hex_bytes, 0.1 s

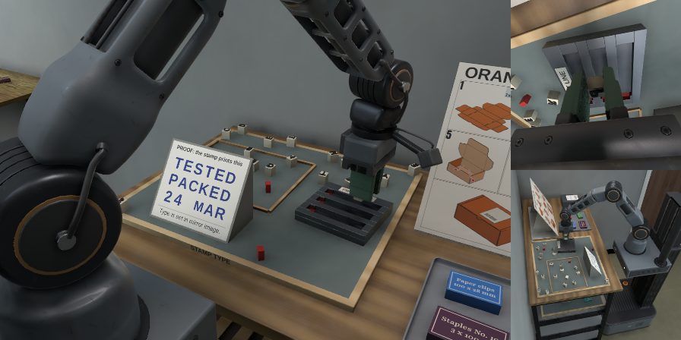R 186 388 655, -1 100 0, -59 0 -81, 19. Base. Camera 469, 0 47 88, 100 0 0

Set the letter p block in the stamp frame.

82A809821800800800DC1800800800
